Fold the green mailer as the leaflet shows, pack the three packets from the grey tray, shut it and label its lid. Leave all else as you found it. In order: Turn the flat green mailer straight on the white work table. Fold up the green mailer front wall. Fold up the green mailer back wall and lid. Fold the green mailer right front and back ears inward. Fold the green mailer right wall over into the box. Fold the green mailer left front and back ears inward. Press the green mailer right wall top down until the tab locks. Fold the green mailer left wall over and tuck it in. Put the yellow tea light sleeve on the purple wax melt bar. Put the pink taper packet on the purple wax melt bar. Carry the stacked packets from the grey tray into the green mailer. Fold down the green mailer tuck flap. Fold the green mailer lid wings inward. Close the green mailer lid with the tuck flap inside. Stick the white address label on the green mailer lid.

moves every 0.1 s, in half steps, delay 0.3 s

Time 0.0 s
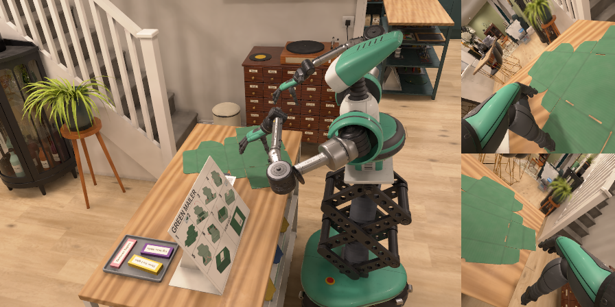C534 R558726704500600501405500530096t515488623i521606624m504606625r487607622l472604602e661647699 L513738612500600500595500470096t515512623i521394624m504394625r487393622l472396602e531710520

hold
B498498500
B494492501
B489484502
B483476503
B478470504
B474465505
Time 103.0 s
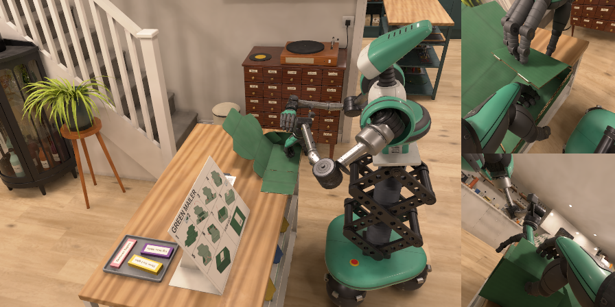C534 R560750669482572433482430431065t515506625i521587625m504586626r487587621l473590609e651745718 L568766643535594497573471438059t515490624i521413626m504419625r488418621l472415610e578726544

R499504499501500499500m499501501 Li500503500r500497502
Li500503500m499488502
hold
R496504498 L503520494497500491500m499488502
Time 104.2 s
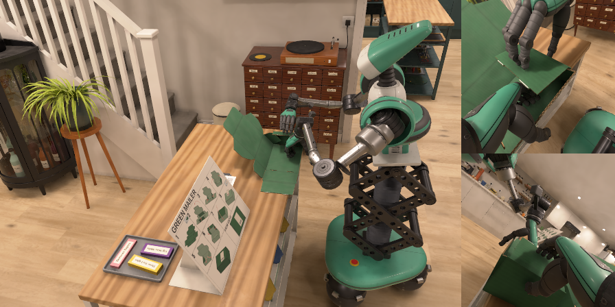C534 R560751668484578439480437425067t515506625i521587625m504588625r487587621l473590609e650743721 L570765642533594499577473442064t514493624i521414626m504414626r488412622l472411609e578726544

L502468476503492509500
L493426463t500501500m499492499r500502499e493462469
Rm499498501 L485398457503498497500m501511501r501506500
L479400457506496495500t500497500i500502500m501503502r501503500l501509502
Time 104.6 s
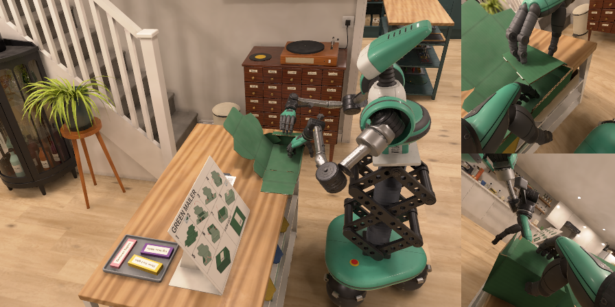C534 R559751668484578439480437425067t515506625i521587625m505589625r487587621l473590609e650744720 L572766641520598506584486448084t515499625i521407626m503393624r487400622l472406607e581728540

Rm499497500 L462426448513492488500t500492500i500507500m501507501r500506500l501511502
L447454437522488482500t500489500i500511500m500509500r500510500l500509501
L439476428528484480500t500490500i500510500m500511500r500513500
L439484428530482480500t500497500i500504500m500512500r500506500
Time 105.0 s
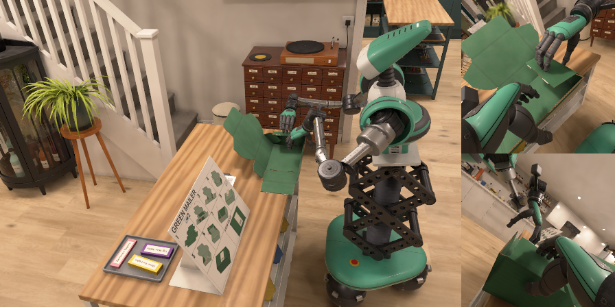C534 R559751668484578439480437425066t515506625i521587625m504588626r487587621l473590609e650743721 L569747632521597510585487450081t515498625i521408626m504395625r488404621l473411609e580720533

L439488431530482480500t500497500i500502500m500512500r500505500
L440488433530482480500m500512500r500504500
Rm500497500 L439488431529482481500t500495500i500504500m500499500r500503500
L439488431529482481500t501485498i500508499m500499500
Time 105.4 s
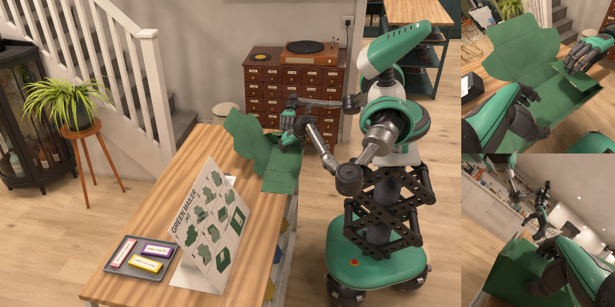C534 R559751668484578439480437425066t515506625i521587625m504588625r487587621l473590609e650743720 L557742619532590530588483456059t515488625i521419626m504410625r487416621l472417609e590712516

L440490433530482480500t500499500i500501500m500502500
L439490434530482480500t500505500i500497500m500506500
L430488445529482481500i500495500
L419486466526482481500
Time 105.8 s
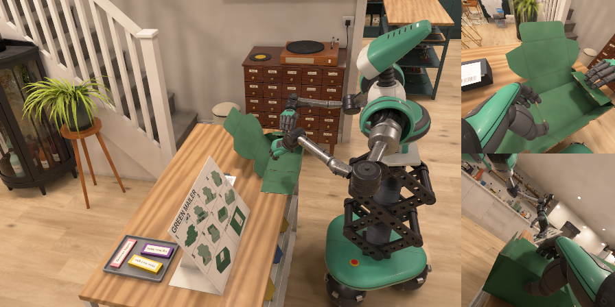C534 R559751668484577439480437425066t515506625i521587625m504588625r487587621l473590609e650743720 L545739607538576552591480463044t516479624i521425625m504414625r488419621l472417609e601704506

L411484501523486484500e455544537
Rm500496500 L404484532519490488500
L402484547513492491500
L402484550513490491500
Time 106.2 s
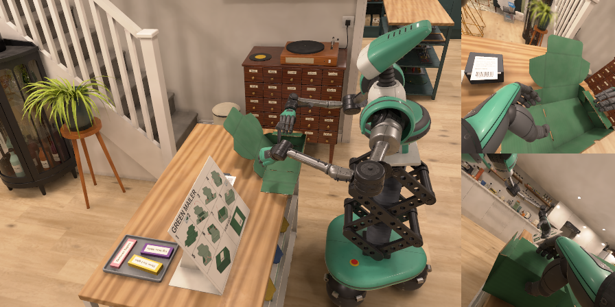C534 R559751668484578439480437425066t515506625i521587625m504588625r487587621l473590609e650743720 L531735598540559570592474470052t515486624i521420625m504420625r488419621l472417609e603703504

L402482550513490491500
L400484552513490491500
L400484552512490492500
L402484550512490492500
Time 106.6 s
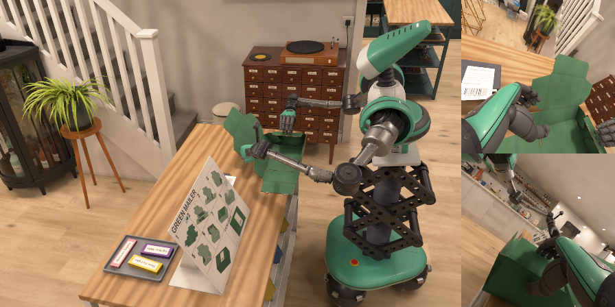C534 R559751668484578439480437425066t515506625i521587625m504588625r487587621l473590609e650744721 L511731607540547579591470472052t515486624i521420625m504420625r488419621l472417609e589713518

L405484547513490493500
L412484546513492493500
L442490532509494495500
L477496516
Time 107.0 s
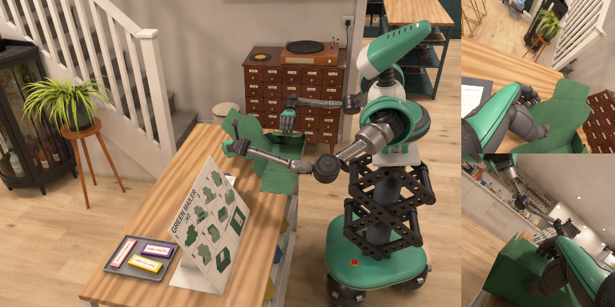C534 R559751668484578439480437425066t515506625i521587625m504587625r487587621l473590609e650743721 L491727617538537585591466474052t515486624i521420625m504420625r487419621l472417609e575715538

L496500501
hold
Rm501497500
L500504511
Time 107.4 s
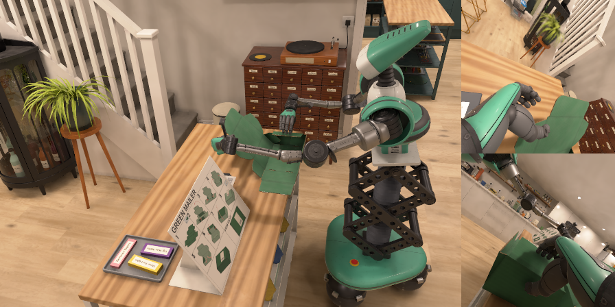C534 R559752668484577439480437425066t515506625i521587625m504587625r487587621l473590609e650743721 L481726622537532588590465475052t515486624i521420625m504420625r487419621l472417609e568709554

L499514534500502500500
L501518557
L507512567
Rm500498500 L513506567499502501500
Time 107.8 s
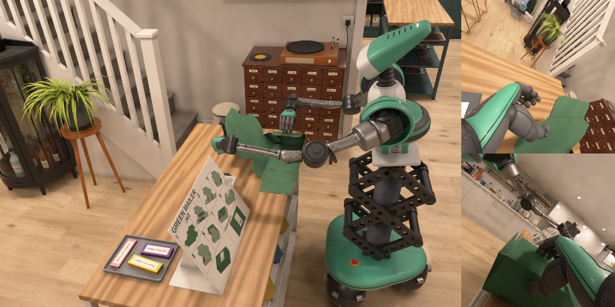C534 R559751668484578439480437425066t515506625i521587625m504587625r487587621l473590609e650743721 L481726624536532588590465475052t515486624i521420625m504420625r487419621l472417609e568709554

L519502564e499504514
L522490550500500500500
L530472521
L540460496
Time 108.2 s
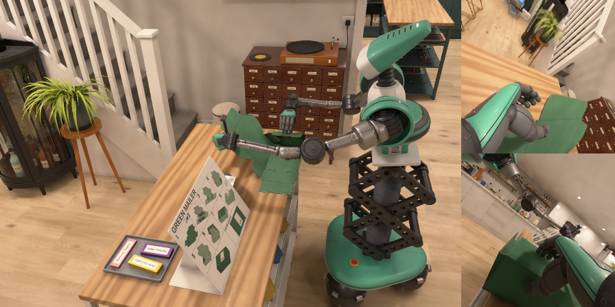C534 R559751668484578439480437425066t515506625i521587625m504587625r487587621l473590609e650744721 L482729637538532587590465474052t515486624i521420625m504420625r487419621l472417609e567710561

Rm500498500 L546456485
L547456486
L549458488
L550460486
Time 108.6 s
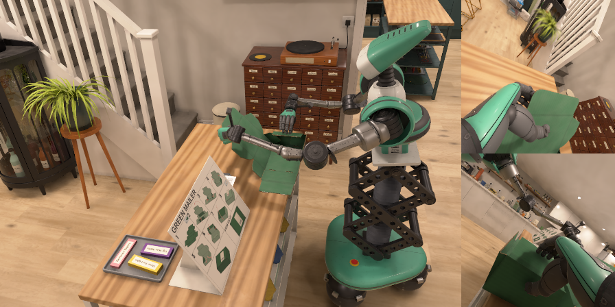C534 R559752668484578439480437425066t515506625i521587625m504587625r487587621l473590609e650743720 L489723640537532587590465474052t515486624i521419625m504420625r487419621l472417609e568712556

L553464484501502501500
L553466484501502504500
L556470484501502507500e525494444
Rm500499500 L547476486501500507500i500501500
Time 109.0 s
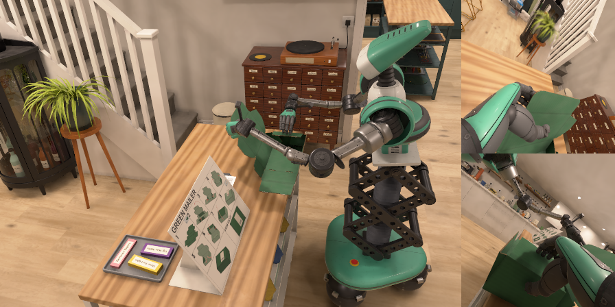C534 R559752668484578439480437425066t515506625i521587625m504587625r487587621l473590609e650743720 L499715638537532587590465475052t515486624i521419625m504420625r487419621l472417609e572713544

L529488493
L507496499501502501500
hold
L499500501
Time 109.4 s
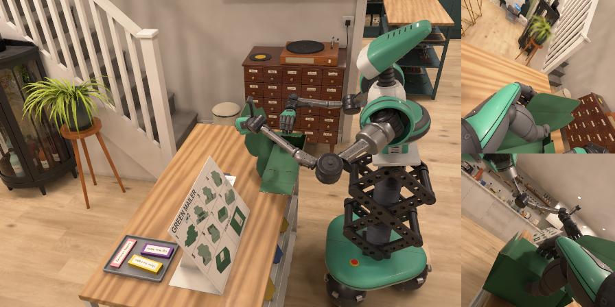C534 R559751668484578439480437425066t515506625i521587625m504587625r487587621l473590609e650743720 L509710635535533587592470474052t515486624i521419625m504420625r487419621l472417609e576712533

hold
hold
hold
L500498500
hold
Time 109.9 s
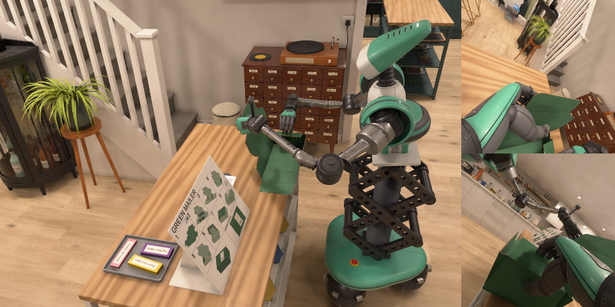C534 R559752668484578439480437425066t515506625i521587625m504587625r487587621l473590609e650743720 L509709635536533587592470473052t515486624i521420625m504420625r487419621l472417609e577712533

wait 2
L522494491504500507500
L544488483505498514500
L560488480506498521500
L562488481506500521500
L560494482506502521500
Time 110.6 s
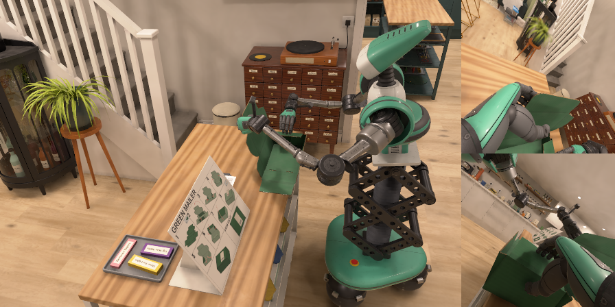C534 R559752668484578439480437425066t515506625i521587625m504587625r487587621l473590609e650743720 L512709634535533588593473473052t515486624i521420625m504420625r487419621l472417609e578713532

L559496484506502521500
L559498484506502521500
L556500484505500520500
L537500490504500513500
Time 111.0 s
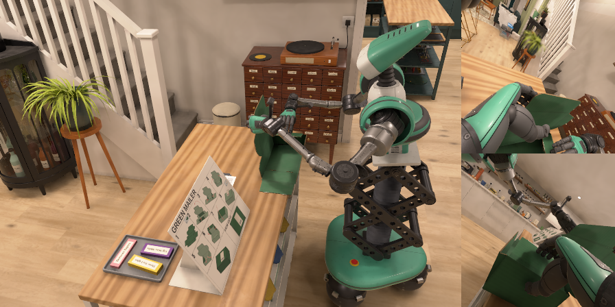C534 R559752668484578439480437425066t515506625i521587625m504587625r487587621l473590609e650743720 L524707630529534589596489473052t515486624i521420625m504420625r487419621l472417609e586713520

L516500496
hold
hold
hold
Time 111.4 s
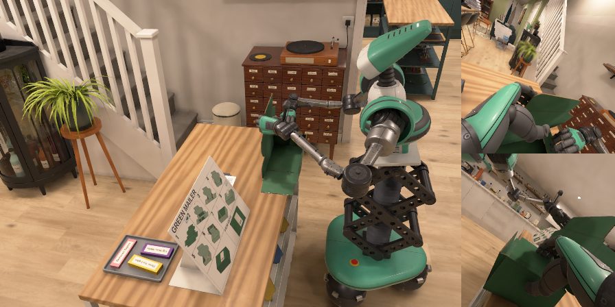C534 R559751668484578439480437425066t515506625i521587625m504587625r487587621l473590609e650743720 L533707627525534591596501473052t515486624i521420625m504420625r487419621l472417609e595710511

hold
R500504492509500497500m500499500 L503500500
R499510484519500494500i500499500l500499500 L504500499
R499514484526498492500t500501500 L507500499
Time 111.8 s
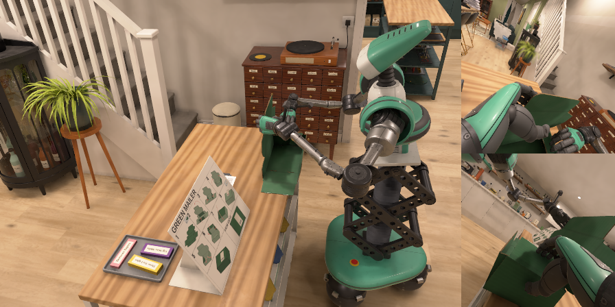C534 R559752668484578439480437425066t515506625i521587625m504587625r487587621l473590609e650743720 L533707627526534590596501473052t515486624i521420625m504420625r487419621l472417609e595710511

R499518487529498493500t500502500i500498500m500498500r500498500l500499500 L506500497
R499518490529500493500t500503500i500498500m500499500l499501499
R499516493526500492500t500507500i500496500m500498500r500494500l499497499
R500512497517500495500
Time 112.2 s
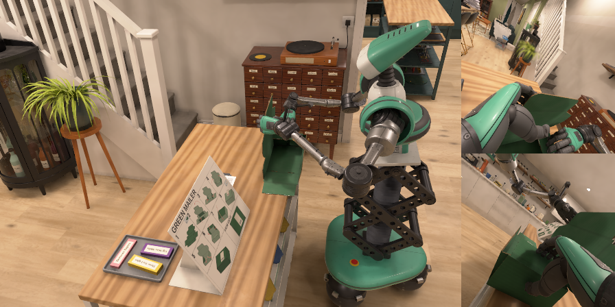C534 R559754666487585449479447418065t515507625i521586625m504586625r487587621l473586610e648742722 L534707627526534590596501473052t515486624i521420625m504420625r487419621l472417609e595710511

Rt500499500i500500501m500499501r500501500l499504499
Ri500501500l500505499 L500498500
Rt500497500i500501500m500499501
hold
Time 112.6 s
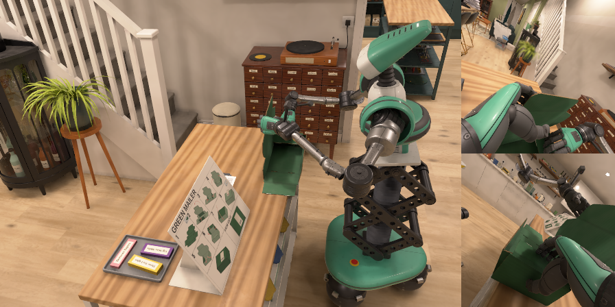C534 R559756666490592462477460411058t515512625i521584625m504585624r487582621l473582610e645739723 L534707627526534590596501473052t515486624i521420625m504420625r487419621l472417609e596710511

R499508496510498496500t500502500i500499500m500499500r500495500l500496500
R499516490524498494500t500508499i500496500m500498500
R499520487533498491500
R500522492534498490500t500506500
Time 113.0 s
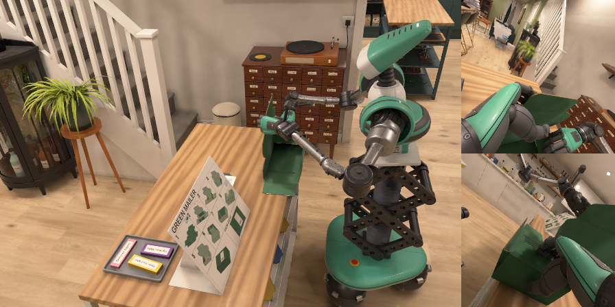C534 R559756666490592462477461411062t515509625i521585625m504586625r487585621l473586609e645739724 L534707627526534590596501473052t515486624i521420625m504420625r487419621l472417609e596710511

R502520496534498490500t500506500i500495500m500497500l500497500
R501522499536498491500
R501522501530500491500m500496500r500499500
hold
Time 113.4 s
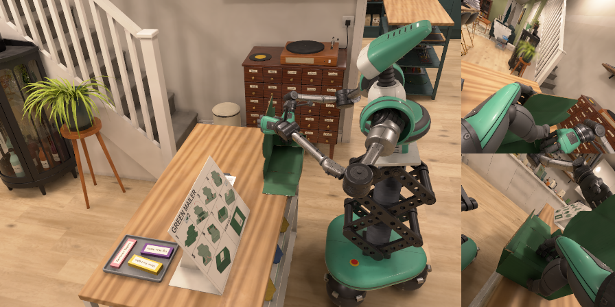C534 R559759665496598482476481405055t515513624i521583625m504585625r487580621l473582609e641736724 L534707627526534590596501473052t515486624i521420625m504420625r487419621l472417609e596710511

hold
hold
R503524506507500496500 L469502505496498490500t500503500i500497500m500497500r500497500l500497500
L442504505494496479500t500509500i500492500m500492500r500492500l501495500e462510533
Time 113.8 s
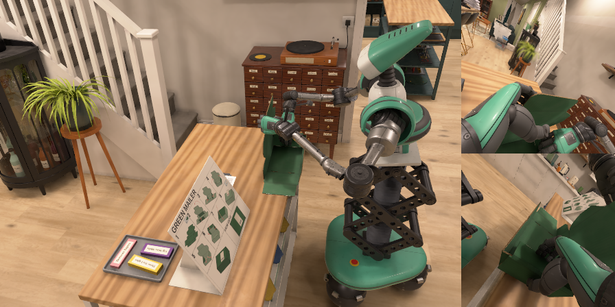C534 R559759665498600495476495403055t515514624i521582625m504585624r487580621l473580609e636733724 L534706627526534591596501473052t515486624i521420625m504420625r487419621l472417609e596710511

Re498496504 L423504506494496473500t500513500i500487500m500487500r500487500l501492499e452510545
L425504502494496476500t500516500i500484500m500484500r500486500l500490497
L443500468496496484500t500517499i500484499m500483500r500487500l500488495
L463500431t500517496i500484496m500483497r500483497l499483491
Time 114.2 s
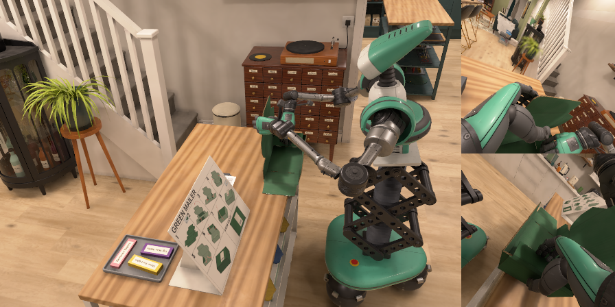C534 R559759665498600496476495403055t515514624i521582625m504585624r487580621l473580609e636733724 L527707627527534590596491474063t515492624i521414625m504414626r487413622l473413609e592711514

L474500407499498499500t500516493i500485493m500485494r500484495l499482489
L475502406497500500500t502515491i500483489m500487492r500485493l499483488
L479508410493502504500t498516490i500486490m500484489r500482488l498486487
L486514415487502509500t499515488i500486489m500485488
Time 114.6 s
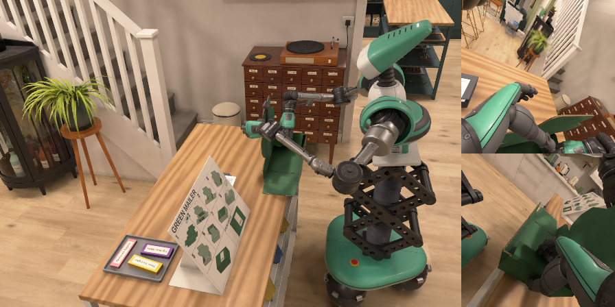C534 R559759665498600495476495403055t515514624i521583625m504585624r487580621l473580609e636733724 L517707619529533590595482476096t515515622i521392623m504392624r487393620l472395601e588711517

L498524428475502515500m500489491
L509530442468504519500m500495496r500495495l499496495
L516534455465504521500l499496495
L517536462465504521500
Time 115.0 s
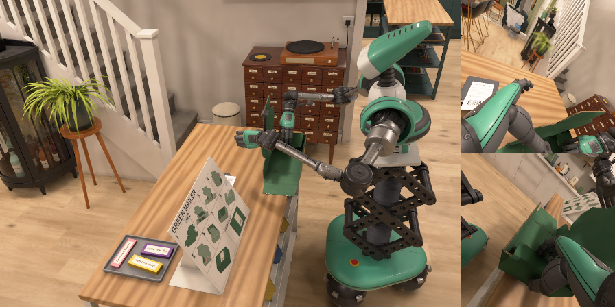C534 R559759665498600496476495403055t515514624i521583625m504585624r487580621l473580609e636733724 L514709600528540587596484477096t515534609i521373610m504373610r487373608l470379588e594709511

L522542465465504521500r500499500
L527546467465502519500
L541556473470496514500
L553562484474492510500
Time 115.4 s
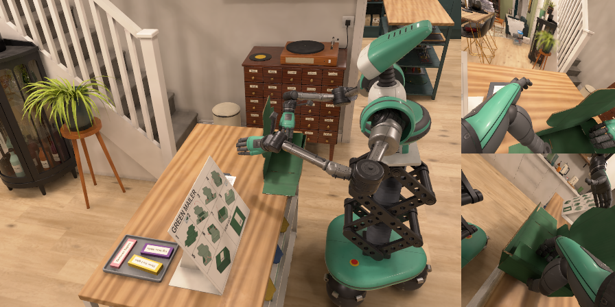C534 R559759665498600496476495403055t515514624i521583625m504585624r487580621l473580609e636733724 L517717590522563574597493477096t515536606i521371607m504370608r487369604l470376585e600702505

L564566495481488506500
L568568502486484502500
L568568505489484500500e533446494
L566570509490484501500e524468497
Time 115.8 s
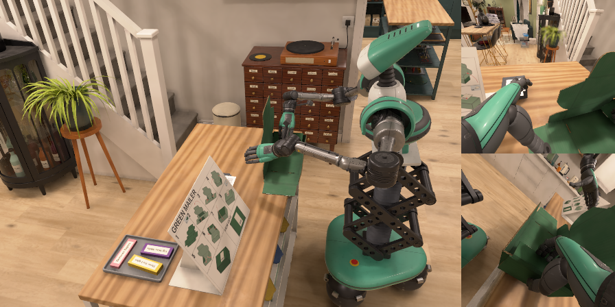C534 R559759665498600496476495403055t515514624i521583625m504585624r487580621l473580609e636733724 L526729585512579561598499481096t515537606i521371607m504370608r487369605l470376584e610691499

L559572516492484500500
L553578527494482497500
L540578537497482497500
L532574541499484499500
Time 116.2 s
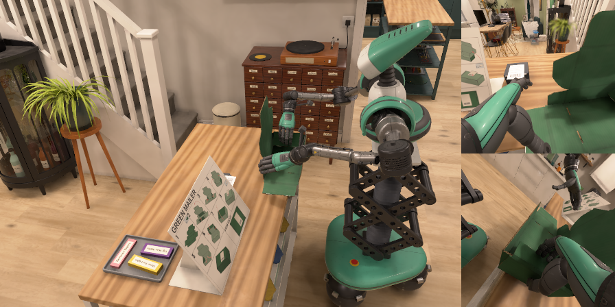C534 R559759665498600496476495403054t515514624i521583625m504585624r487580621l473580609e636732724 L540743585505583555600499493096t515537606i521371607m504370608r487369605l470376584e617679498

L517548528499490499500
L505518512
hold
hold
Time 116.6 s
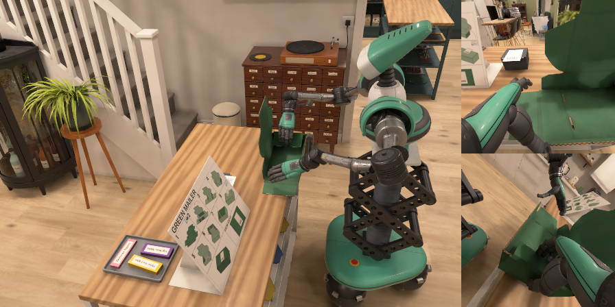C534 R559759665498600496476495403054t515514624i521583625m504585624r487580621l473580609e636733724 L548757591500584554600498503096t515537606i521371607m504370608r487369605l470376584e614687498

hold
hold
hold
L496502504
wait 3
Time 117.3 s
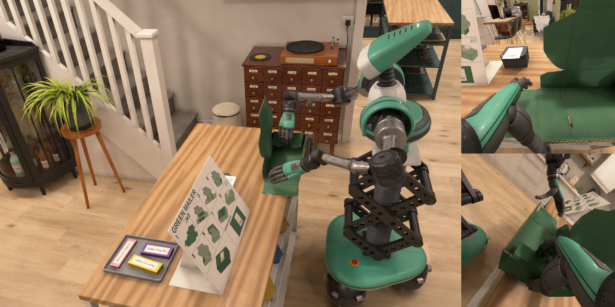C534 R559759665498600496476495403054t515514624i521583625m504585624r487580621l473580609e636733724 L549759593500584554600497505096t515537606i521371607m504370608r487369605l470376584e613689498

L495512510
L492522518500498500500
L485522522500496500500
L477510516500494500500
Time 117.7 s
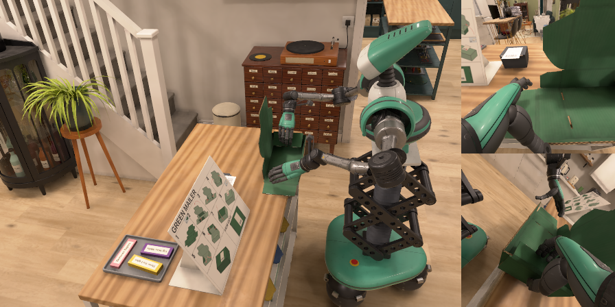C534 R559759665498600496476495403054t515514624i521583625m504585624r487580621l473580609e636733724 L548759593499584554600498505096t515537606i521371607m504370608r487369605l470376584e613690498

L467500512500492500500
L464496511500492500500
L465494519500494500500
L472494526
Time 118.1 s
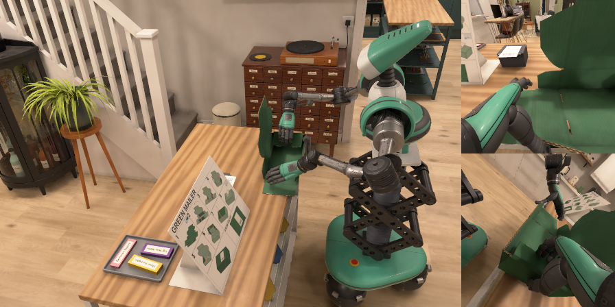C534 R559759665498600496476496403054t515514624i521583625m504585624r487580621l473580609e636733724 L545762596498584554600497508096t515537606i521371607m504370608r487369605l470376584e610696500

L479496528500506500500t501499501
L488500528500514500500
L493500525500522500500
L498500527500526500500
